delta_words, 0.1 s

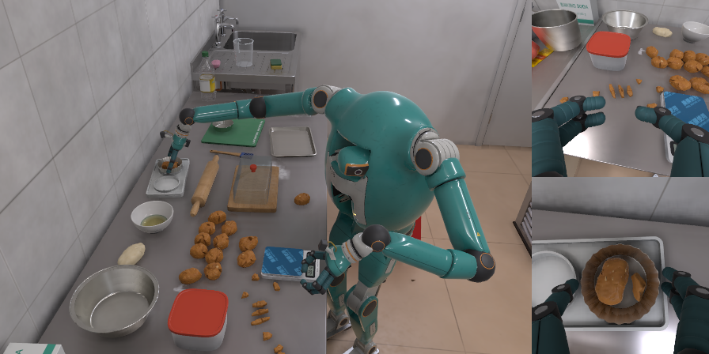R -418 1034 1633, -41 91 -4, -6 1 100, 116, tips 0 -67 145, 12 66 147, -12 66 147. L 96 926 860, -79 62 -1, -2 0 100, 36, tips 0 27 129, 12 -26 131, -12 -26 131. Base. Camera 1078, 0 56 83, 100 1 0

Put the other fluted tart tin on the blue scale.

R right 1 up 22 away 1 open 2t500498500i500503500m500502500 L right 0 close 1t500500500i500500500m500500500
